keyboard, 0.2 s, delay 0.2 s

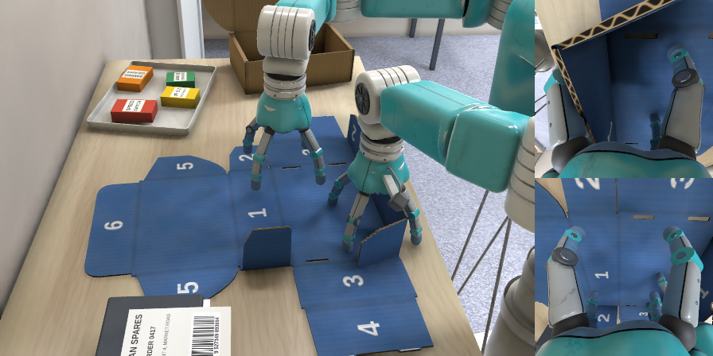R 26 513 708, -1 100 -1, 81 0 -59, 124, tips 0 -68 124, 68 0 124, 0 70 123, -68 0 123. L 162 559 627, 3 100 2, -62 3 -79, 126, tips 0 73 122, 71 0 123, 0 -71 123, -71 0 123. Base. Camera 573, 0 61 79, 100 0 0

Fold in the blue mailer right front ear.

R> d23 r7 w32 j1 x30 thumb 0 3 0 index -8 0 0 middle 0 -7 0 ring 10 0 1 L> x10 thumb 0 -1 0
